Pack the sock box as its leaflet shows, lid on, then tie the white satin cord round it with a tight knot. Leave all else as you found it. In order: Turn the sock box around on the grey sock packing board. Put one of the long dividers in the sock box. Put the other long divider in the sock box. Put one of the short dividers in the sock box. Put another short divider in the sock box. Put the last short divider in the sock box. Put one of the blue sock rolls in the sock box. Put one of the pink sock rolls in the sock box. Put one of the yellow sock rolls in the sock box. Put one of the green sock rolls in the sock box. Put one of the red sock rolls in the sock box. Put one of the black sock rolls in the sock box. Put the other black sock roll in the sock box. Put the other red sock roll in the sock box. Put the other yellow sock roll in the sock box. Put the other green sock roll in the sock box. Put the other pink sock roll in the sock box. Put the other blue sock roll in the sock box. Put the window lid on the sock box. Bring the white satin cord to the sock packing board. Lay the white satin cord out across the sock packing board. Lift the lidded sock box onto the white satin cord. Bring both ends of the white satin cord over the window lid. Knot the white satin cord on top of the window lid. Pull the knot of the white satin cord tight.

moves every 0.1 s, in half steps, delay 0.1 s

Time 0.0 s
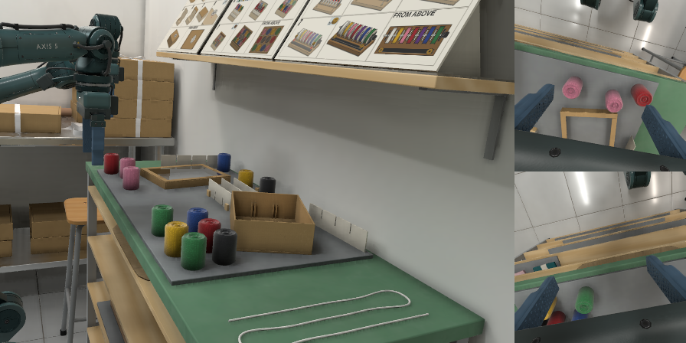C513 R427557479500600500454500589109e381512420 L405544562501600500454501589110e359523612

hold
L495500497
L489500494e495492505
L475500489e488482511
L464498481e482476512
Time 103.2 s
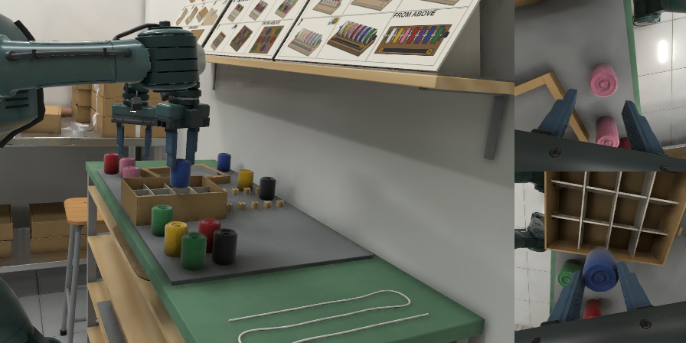C513 R464561502500600500564500577041e472505423 L425570561500600499400500498057e358515591

R446502586500512500500 L464510574500534500500
R450506579502512498500 L469510569502532500500
R458510567502512500500 L473508558502528500500
R471512547502508500500 L480506541500520500500
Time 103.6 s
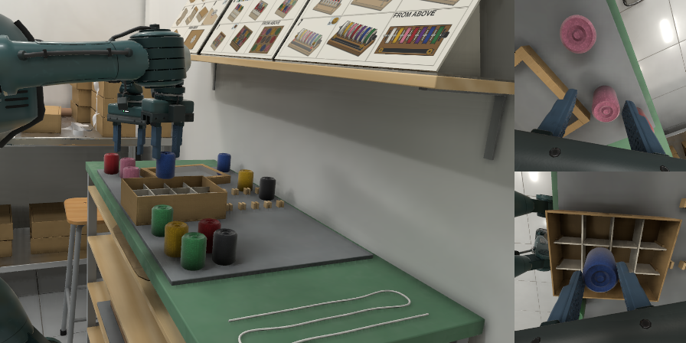C513 R453562519500600500571500570041e464505442 L418572577500600500403500523057e345515589

R483510528500504500500 L489504525500512500500
R492506512500502500500 L494502511
hold
R500500500
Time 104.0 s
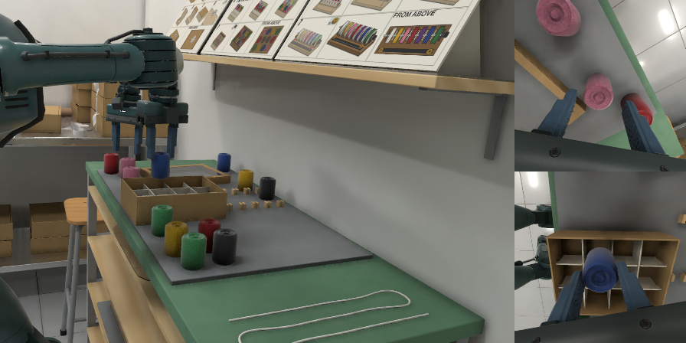C513 R450564524500600500573500568041e460507449 L416573582500600500405500530057e341514588

hold
R498502500
R492510502 L502504502
R488520502 L505510503
R492534502 L505516503
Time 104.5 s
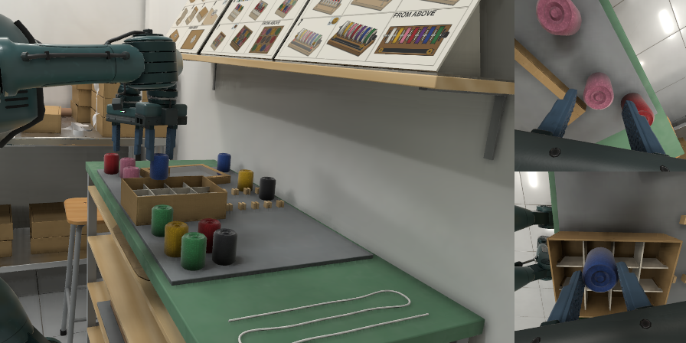C513 R449565525500600500573500568041e460507449 L416573582500600500405500530057e341514588

R498546500 L502520502
R502552500 L502522502
R500550500 L502522502
R500542500 L500518502
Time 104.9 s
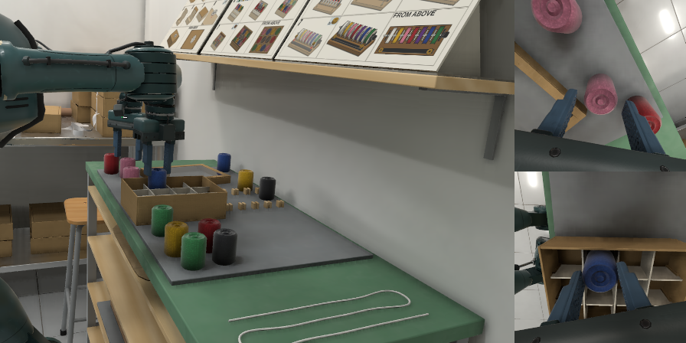C513 R448575525500600500573500568041e460512450 L417577582500600500405500530057e342515588

R500532500 L500514500
R500518500
L500502500
hold
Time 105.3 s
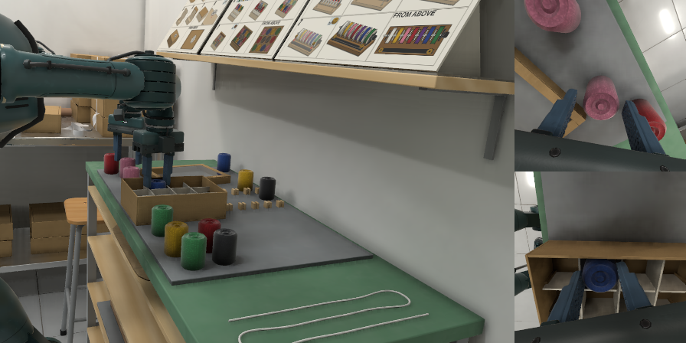C513 R448581525500600500573500568041e460516450 L417580582500600500405500530057e342515588

R502500500500500500514 L500500500500500502477
R502500500500500500507
hold
hold
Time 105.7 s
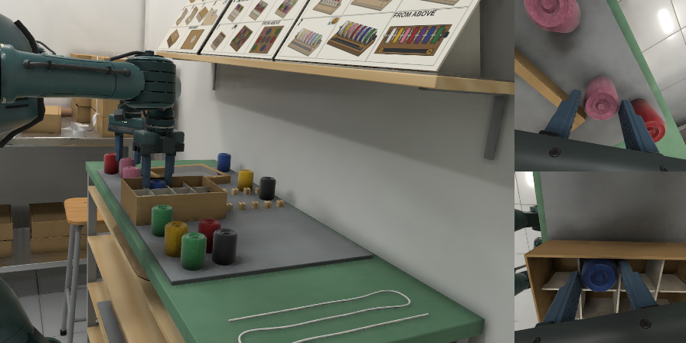C513 R448581525500600500573500568048e460516450 L417580582499600500405499530043e343515588

hold
hold
hold
L500500500500500500490
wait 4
R500486500 L500488500
R501472496 L500472500
R506460478502494502500 L504448491500502498500
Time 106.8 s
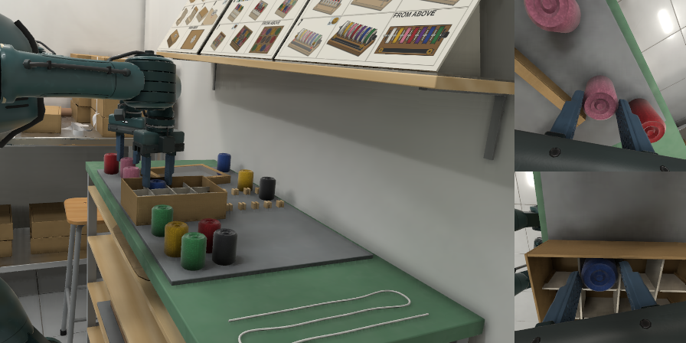C513 R448579525500600500573500568048e460514450 L417578582499600500405499530042e343515588

R516460456503484505504 L508432478500504500500
R527470429502476508500 L514424458500506500500
R535488409502470510503 L520430439500510500500
R537496401502468510500 L527454419500510500500
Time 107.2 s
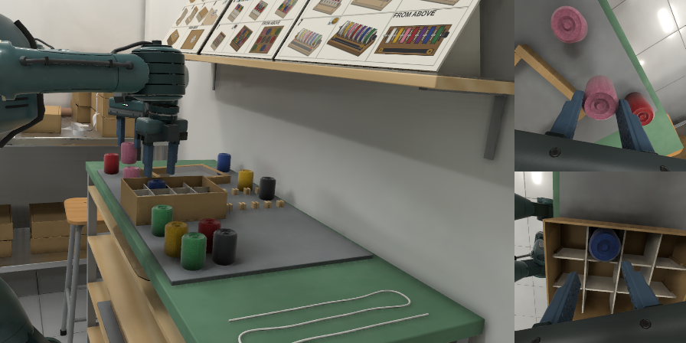C513 R452572513496600501563502577054e469511435 L419564576500600500406500533042e346514589

R537500399502468512500 L530480406500508502500
R537502399502468512500e515508442 L533496402500508502500e575492510
R537502399502468512500 L533500400498508500500e580488504
R537500399506468509500 L531500400498510498500
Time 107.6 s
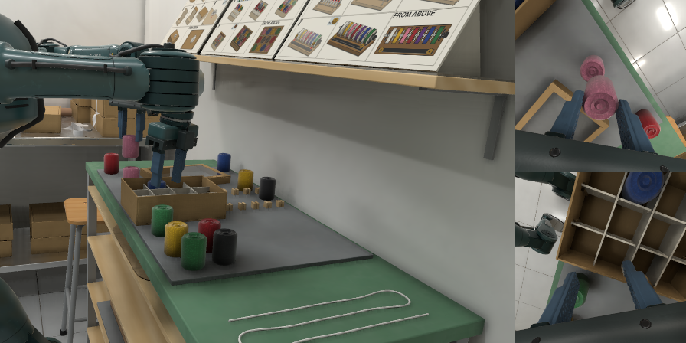C513 R461572492488599501543505590055e474513413 L425560556499600501408499539042e362513591

R537500399506468509503 L531500398500510500500
R538500403506468511500 L531500400500510500500
R538502405506470511500 L532502402498512500500
R533506412506472509500 L529506409498510500500e593494475
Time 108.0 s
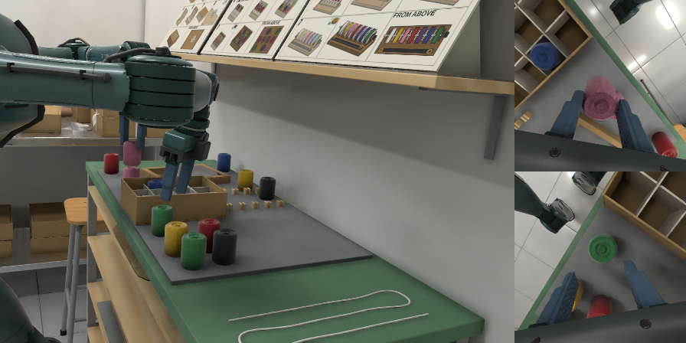C513 R469572471480598502520502598058e474516391 L432560535500600501411499546042e384512588

R528510427504476507500 L527510421500508500500e584492471
R519512449501484506500 L519512443500506498500e558498476
R511510471501490504500 L512510467498504498500
R504504489 L503506485
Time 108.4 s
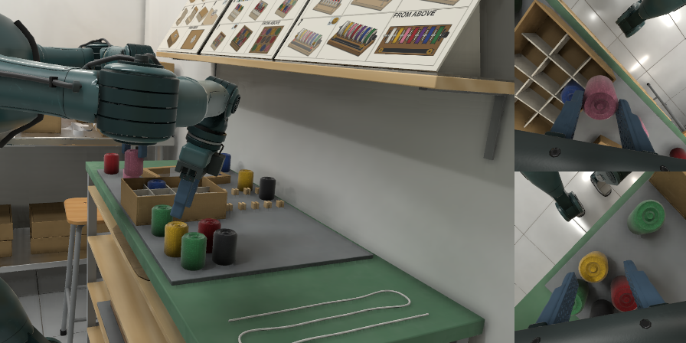C513 R474574457474597502505500600058e472517382 L437562520500600501414499551042e397511583

hold
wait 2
R500500500
L502500502
R498504498 L508504500
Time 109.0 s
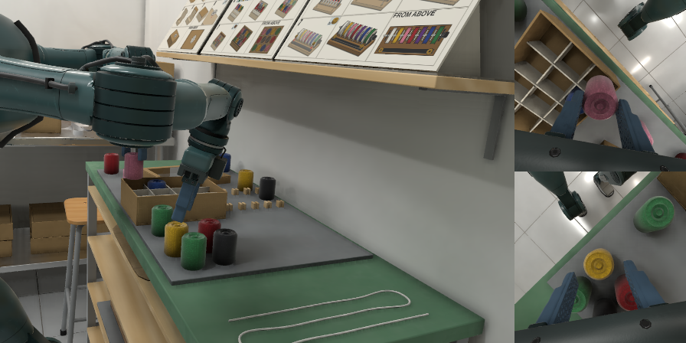C513 R474574456474596501504500600058e471518381 L437562518500600500414500552042e397512582

R496510499 L513512502502502500500
R494518499500500498500 L508526500
R494522499 L502536500
R493522497 L500542502
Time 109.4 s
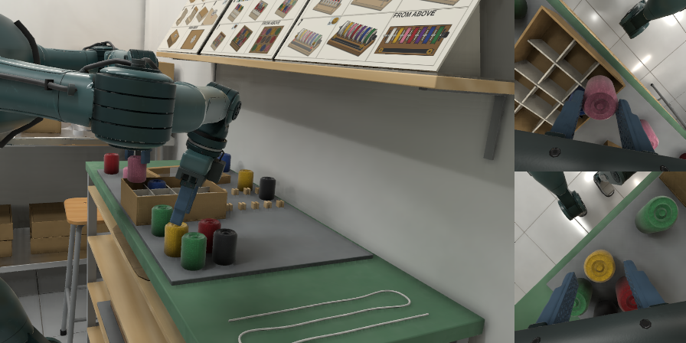C513 R473577456475597501504500600058e471519381 L439566519500600501415500552042e399514582

R493522497 L500540500
R494518499 L500534500
R496514501 L500524500
L500512500
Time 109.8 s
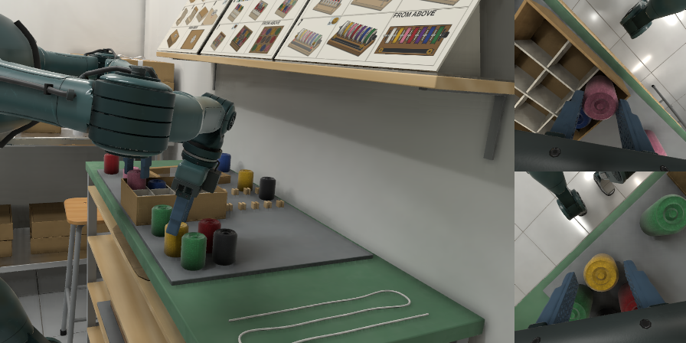C513 R472581456475597501504500600058e471520381 L439574519500600501415500552042e399517582

hold
R500500500
R500500500500500500477 L500500500500500500514
L500500500500500500507
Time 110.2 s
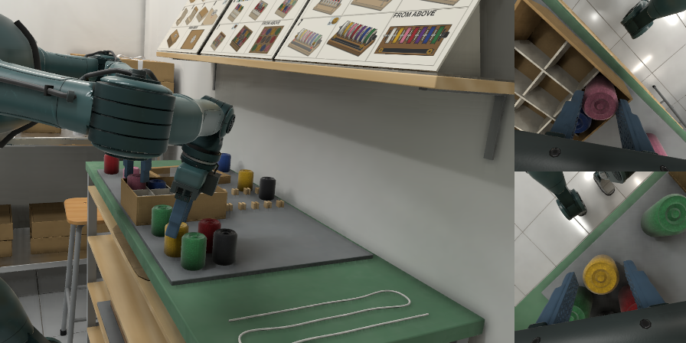C513 R472582456475597501504500600058e471521381 L439575519500600500415500552042e399518582

hold
hold
hold
hold
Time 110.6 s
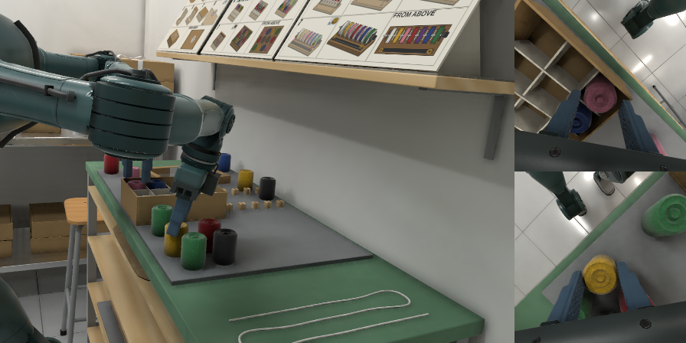C513 R472582456475597501504500600041e471521381 L439575519500600500415500552049e399518582

hold
R500500500500500500490
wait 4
R500488500 L500488500
R500474502 L499476504500500500503
R498452509500504500500 L491472526
R496434521500508500500 L482472553500500500503
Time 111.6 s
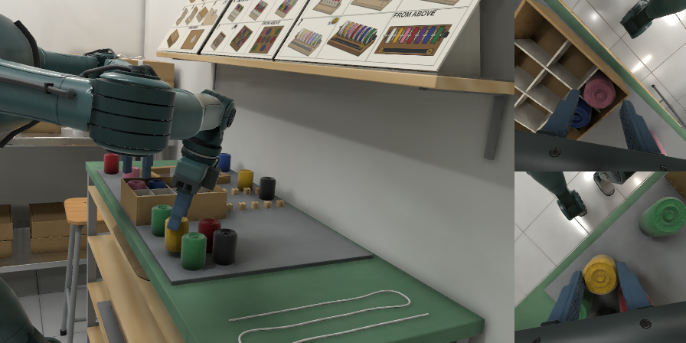C513 R472578456475597501505500600041e471520381 L439572519500600500415500552052e398517582

R492422540500512500500e510460529 L472478577
R489426557500516500500e511460547 L467488590
R489450578500516500500e514470569 L464492595
R486478593500516500500 L464492595
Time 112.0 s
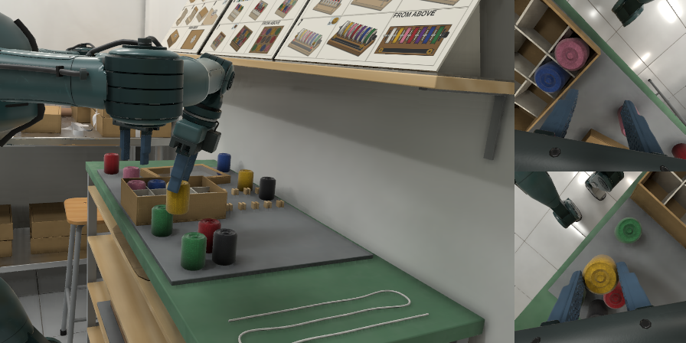C513 R470563466475597504515500599041e473512387 L433568536500600500415500552055e382514588

R485492601500516500500 L466490596
R486498603500518500500 L466492596500500502503
R486500603502518500500 L468492588
R484502603502518500500 L470494577
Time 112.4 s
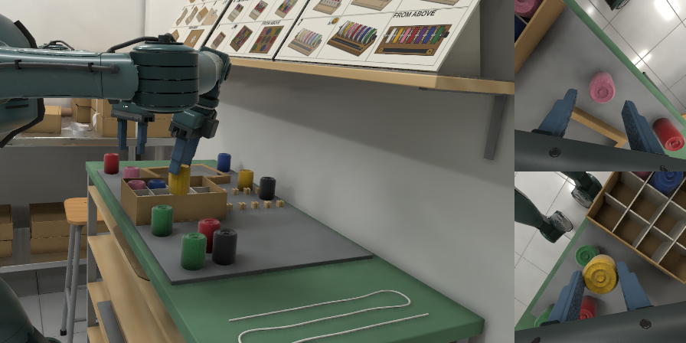C513 R467561487476597506527501596041e475510406 L425566557500600500415500552058e360515591

R486500603502518500500 L478496555
R486500603500520500500 L487498535
R486500603502520500500 L495498515
R485502601502520500500
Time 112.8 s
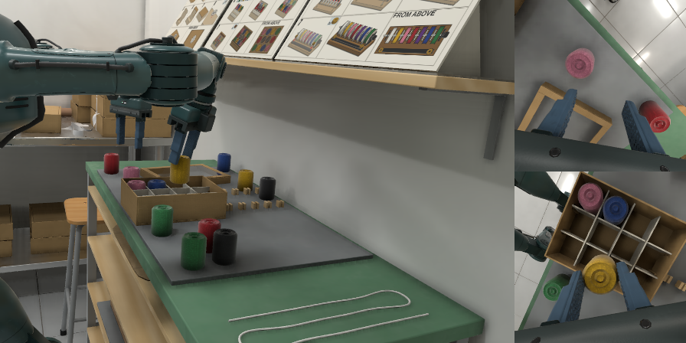C513 R463561512477597510542501591041e470510431 L421565568500600500415500552058e350514590

R488506592502518500500
R491512577502516500500
R494512554502512498500
R498510533502508498500 L500500500
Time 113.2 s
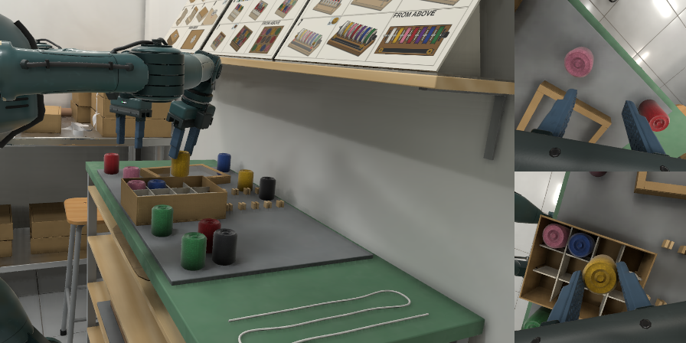C513 R460563528478597513551500586041e464511444 L421565568500600500415499552058e350514590

R501506514
R501504504
hold
hold
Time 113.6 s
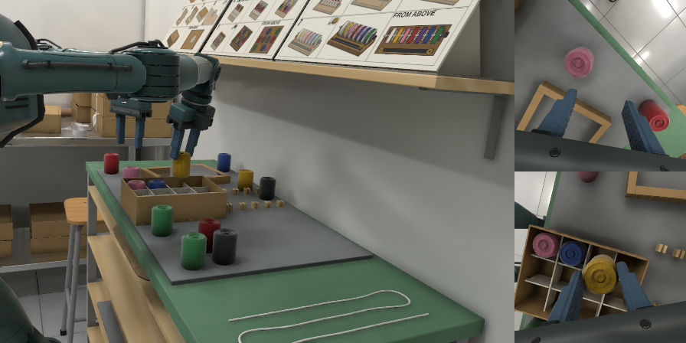C513 R460564531479597514553499585041e461512448 L421565568500600501415499552058e350514590

R492506502498500502500
R486514503
R488528502
R496540501
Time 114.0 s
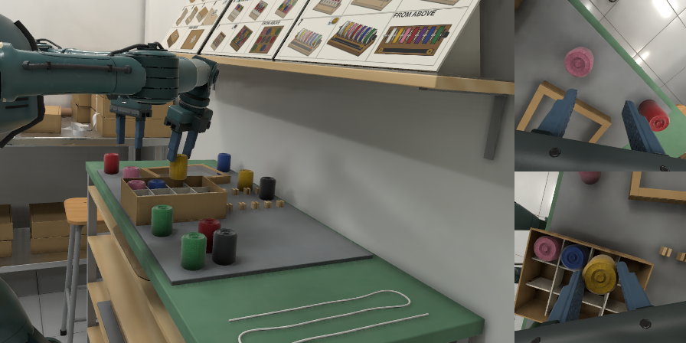C513 R458567531478597513553500585041e461513448 L421565568500600500415499552058e350514590

R500544498
R500544498
R502536500
R502528500500500500514
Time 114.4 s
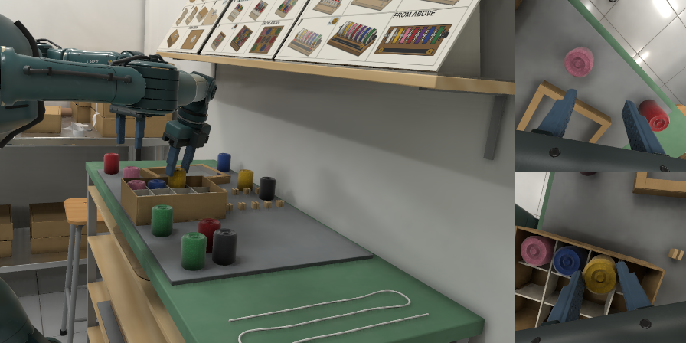C513 R458575531478597513553500585041e461517448 L421565568500600500415499552058e350514590

R500514500500500500507
hold
hold
R500500500
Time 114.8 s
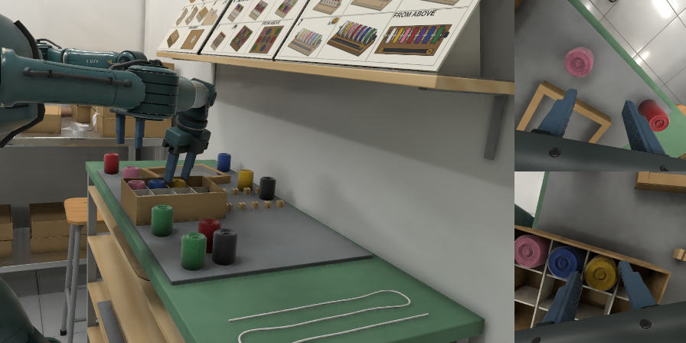C513 R458578531478597513553500585048e461519448 L421565568500600500415499552058e350514590

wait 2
R500488500
R501476496
R507474472499496496500
R515480442498490490504
